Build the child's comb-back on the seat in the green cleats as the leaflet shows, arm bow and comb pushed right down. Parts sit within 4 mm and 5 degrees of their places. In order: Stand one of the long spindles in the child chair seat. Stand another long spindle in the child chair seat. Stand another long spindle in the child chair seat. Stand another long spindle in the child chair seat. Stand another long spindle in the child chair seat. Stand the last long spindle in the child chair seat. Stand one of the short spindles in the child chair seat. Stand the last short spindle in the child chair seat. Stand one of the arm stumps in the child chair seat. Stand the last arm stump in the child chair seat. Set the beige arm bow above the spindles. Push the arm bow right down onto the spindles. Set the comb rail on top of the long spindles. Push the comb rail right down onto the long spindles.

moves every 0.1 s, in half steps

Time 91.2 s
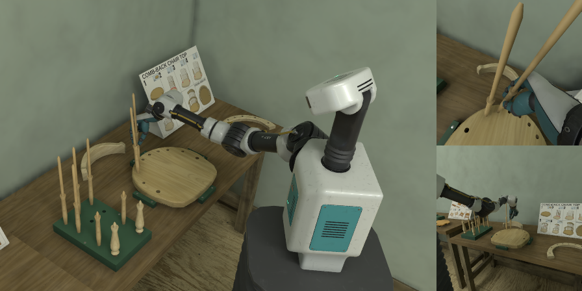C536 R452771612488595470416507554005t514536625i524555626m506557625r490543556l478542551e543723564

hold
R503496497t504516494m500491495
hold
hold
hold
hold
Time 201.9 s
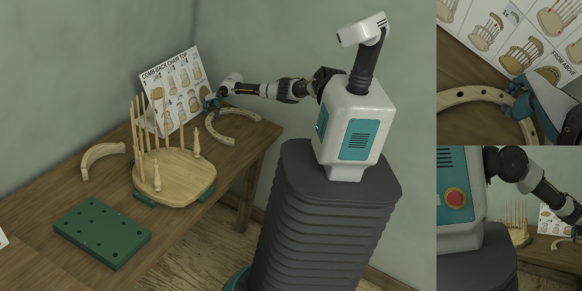C536 R528804725510599493416512552023t515527624i523564625m506564625r490540563l479539557e599727663

R501482499t502517495i499491497m500491497r500500497l501500498
R501458499l500500498
R501438499r500500497l500500498
R502430496
R503442494t501519495i499493498m500493497r500501497l500501498
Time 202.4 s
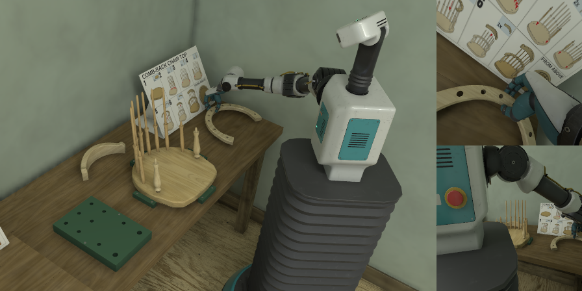C536 R528796726510599494416512552023t516526624i524563625m506563625r490540560l479539554e605722668

R502466496
hold
Rm499493498r500501498l500501498
hold
R497486494
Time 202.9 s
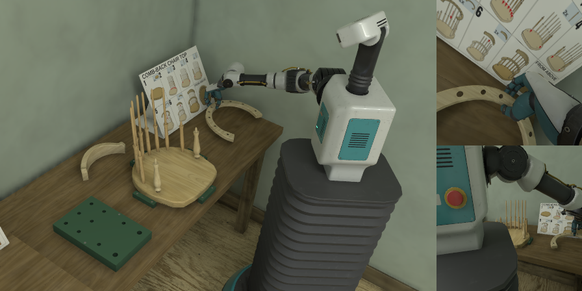C536 R528792726510599494416512552023t515526624i524564625m506564625r490541557l478541551e607719670

R478454482500502497500r500502499
R456418470500504497500
R441396462500506497500
R441396459499506496500
R441396456497506497500
